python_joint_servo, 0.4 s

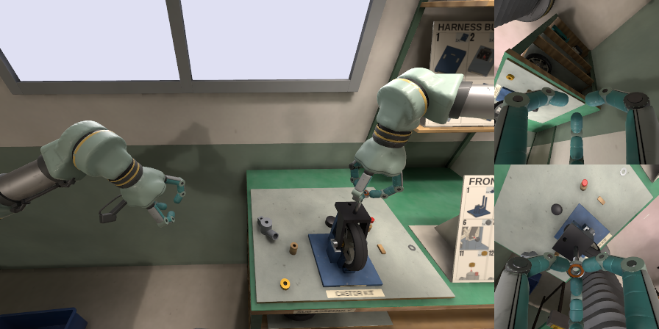R joints 122 43 -119 100 -97 97 6, 492 -252 253, -1 1 -100, -97 -25 1, 21, tips 0 -20 132, 16 8 132, -16 9 132. L joints 72 57 -59 124 -129 105 110, 465 219 203, 27 -28 -92, 21 95 -23, 28, tips 0 22 133, 19 -11 133, -19 -11 132. Torso joints 423. Base. Camera 113 6 613, 80 5 -60, 6 -100 0
right.servo_j([2.124, 0.752, -2.072, 1.750, -1.696, 1.688, 0.100])
right.gripper.move(0.021)
right.move_thumb(0.000, -0.020, 0.132)
right.move_index(0.016, 0.008, 0.132)
right.move_middle(-0.016, 0.009, 0.132)
left.servo_j([1.260, 0.995, -1.033, 2.160, -2.259, 1.826, 1.922])
left.gripper.move(0.028)
left.move_thumb(0.000, 0.022, 0.133)
left.move_index(0.019, -0.011, 0.133)
left.move_middle(-0.019, -0.011, 0.132)
torso.move(0.423)
base.move(0.000, 0.000, 0.000)

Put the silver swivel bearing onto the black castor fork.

right.servo_j([2.042, 0.761, -2.073, 1.758, -1.712, 1.623, 0.133])
right.gripper.move(0.007)
right.move_thumb(0.000, -0.017, 0.131)
right.move_index(0.012, 0.007, 0.130)
right.move_middle(-0.012, 0.007, 0.130)
left.servo_j([1.260, 0.997, -1.033, 2.160, -2.259, 1.825, 1.921])
left.move_thumb(0.000, 0.023, 0.132)
left.move_index(0.019, -0.011, 0.132)
left.move_middle(-0.019, -0.012, 0.132)
